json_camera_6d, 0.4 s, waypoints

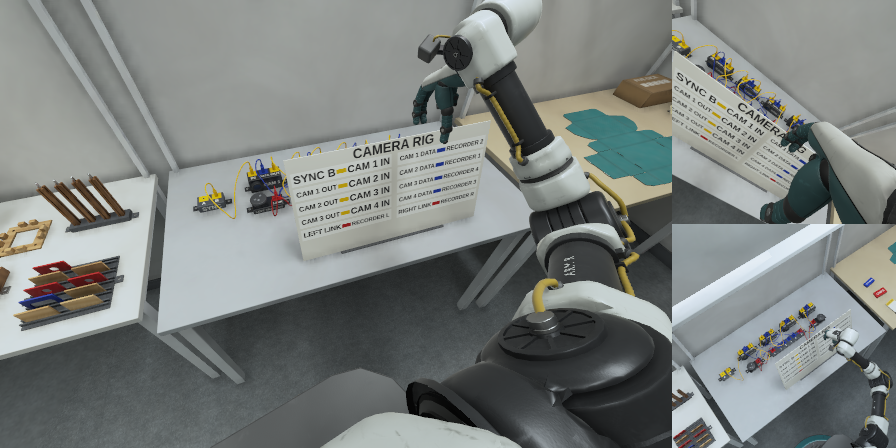R 200 -203 614, 5 73 68, -28 -64 71, 80, tips 15 -1 124, 24 94 125, 6 94 125, -10 40 66, -22 39 60. Base. Head -29 50. Camera 1542, 0 -64 -76
{"arm": {"position": [0.200, -0.203, 0.614], "rotation": [-0.957, 0.229, -0.175, -0.284, -0.639, 0.715], "gripper": 0.080, "thumb": [0.015, -0.001, 0.124], "index": [0.024, 0.094, 0.125], "middle": [0.006, 0.094, 0.125], "ring": [-0.010, 0.040, 0.066], "little": [-0.022, 0.039, 0.060]}, "base": [0.000, 0.000, 0.000], "head": [-0.499, 0.867]}

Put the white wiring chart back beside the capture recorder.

{"arm": {"position": [0.204, -0.188, 0.601], "rotation": [-0.957, 0.223, -0.184, -0.286, -0.634, 0.719], "gripper": 0.080, "thumb": [0.015, -0.001, 0.124], "index": [0.024, 0.095, 0.125], "middle": [0.006, 0.094, 0.125], "ring": [-0.010, 0.040, 0.066], "little": [-0.021, 0.039, 0.060]}, "base": [0.000, 0.000, 0.000], "head": [-0.500, 0.867]}
